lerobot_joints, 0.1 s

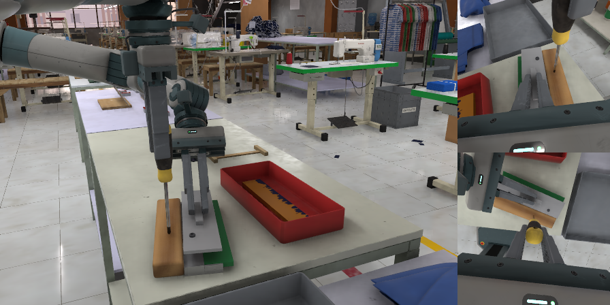R joints 109 63 -100 124 -80 91 -121, 482 -330 191, 1 -1 -100, 3 -100 1, 31. L joints 76 0 -91 78 -77 41 -37, 548 -309 63, -15 -75 -64, -98 20 0, 13. Torso joints 706. Base. Camera 384 -969 389, 31 90 -31, 94 -33 -2
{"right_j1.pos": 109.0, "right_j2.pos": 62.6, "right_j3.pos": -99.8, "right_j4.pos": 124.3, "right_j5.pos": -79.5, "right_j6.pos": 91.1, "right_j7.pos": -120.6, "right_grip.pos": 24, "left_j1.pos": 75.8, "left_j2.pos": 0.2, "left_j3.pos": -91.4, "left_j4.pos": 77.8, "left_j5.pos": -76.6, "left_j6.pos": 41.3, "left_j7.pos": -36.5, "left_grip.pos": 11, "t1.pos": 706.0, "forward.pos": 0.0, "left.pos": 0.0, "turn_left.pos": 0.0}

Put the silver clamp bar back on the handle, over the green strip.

{"right_j1.pos": 108.6, "right_j2.pos": 62.7, "right_j3.pos": -99.9, "right_j4.pos": 124.2, "right_j5.pos": -79.5, "right_j6.pos": 90.6, "right_j7.pos": -120.9, "right_grip.pos": 0, "left_j1.pos": 74.3, "left_j2.pos": 0.1, "left_j3.pos": -91.8, "left_j4.pos": 76.9, "left_j5.pos": -77.1, "left_j6.pos": 40.7, "left_j7.pos": -37.7, "left_grip.pos": 0, "t1.pos": 705.7, "forward.pos": 0.0, "left.pos": 0.0, "turn_left.pos": 0.0}
